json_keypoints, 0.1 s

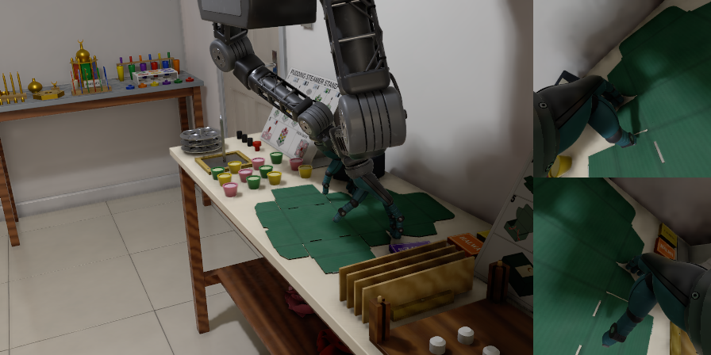R 186 -127 829, -36 -3 -93, 89 -32 -33, 96, tips 15 -25 116, 21 119 116, 3 120 117, -13 120 113. L 264 124 823, -19 6 -98, -98 5 19, 71, tips 15 -4 124, 21 -90 125, 4 -89 125, -12 -90 122. Base. Camera -488 -1181 1427, 35 87 -35, 92 -40 -5
{"right": {"points": [229.1, -124.0, 941.4, 134.9, -108.3, 848.5, 237.7, -146.0, 810.2], "thumb": [14.8, -24.8, 115.7], "index": [20.9, 119.1, 115.9], "middle": [3.4, 119.7, 117.1], "ring": [-12.6, 119.9, 113.2]}, "left": {"points": [286.3, 117.0, 940.5, 219.6, 126.7, 831.5, 308.4, 122.0, 814.3], "thumb": [15.4, -4.3, 124.4], "index": [20.6, -90.3, 125.3], "middle": [4.0, -89.3, 125.4], "ring": [-12.5, -89.7, 121.5]}, "base": [0.0, 0.0, 0.000]}

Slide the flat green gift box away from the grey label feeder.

{"right": {"points": [217.5, -123.4, 938.7, 122.4, -108.5, 846.5, 225.3, -145.2, 807.4], "thumb": [14.8, -25.1, 115.6], "index": [20.8, 119.2, 115.7], "middle": [3.9, 119.4, 118.1], "ring": [-12.6, 119.9, 113.3]}, "left": {"points": [270.7, 119.0, 938.3, 202.5, 127.4, 830.0, 290.8, 124.8, 811.8], "thumb": [15.4, -4.0, 124.4], "index": [20.9, -89.6, 125.5], "middle": [4.0, -89.5, 125.4], "ring": [-12.5, -90.2, 121.6]}, "base": [0.1, -0.1, 0.000]}
